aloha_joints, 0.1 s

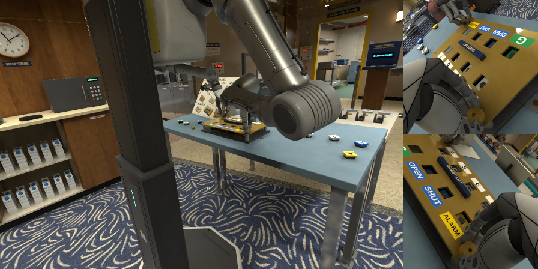R joints -4 39 -61 132 -9 -66 43, 338 -117 912, -1 1 -100, 88 47 0, 16, tips 16 34 134, 26 65 135, 6 67 135, -11 47 60. L joints 42 54 -69 106 91 -50 -57, 499 175 914, 1 0 -100, 22 98 0, 16, tips 16 -34 134, 25 -67 136, 6 -65 135, -11 -46 60. Torso joints 919. Base. Camera -352 -622 1196, 61 72 -33, 74 -66 -9
[0.739, 0.947, -1.198, 1.853, 1.593, -0.868, -1.000, 0.15, 0.016, -0.034, 0.134, 0.025, -0.067, 0.136, 0.006, -0.065, 0.135, -0.011, -0.046, 0.060, -0.069, 0.687, -1.059, 2.308, -0.159, -1.158, 0.759, 0.15, 0.016, 0.034, 0.134, 0.026, 0.065, 0.135, 0.006, 0.067, 0.135, -0.011, 0.047, 0.060, 0.919, 0.000, 0.000, 0.000]

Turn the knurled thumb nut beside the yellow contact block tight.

[0.859, 0.831, -1.232, 1.680, 1.796, -1.212, -1.522, 0.01, 0.017, -0.059, 0.125, 0.023, -0.051, 0.130, 0.006, -0.054, 0.130, -0.011, -0.046, 0.060, -0.223, 0.406, -0.971, 2.223, -0.504, -1.404, 1.008, 0.01, 0.018, 0.062, 0.123, 0.024, 0.055, 0.131, 0.006, 0.054, 0.129, -0.011, 0.047, 0.060, 0.919, 0.000, 0.000, 0.000]
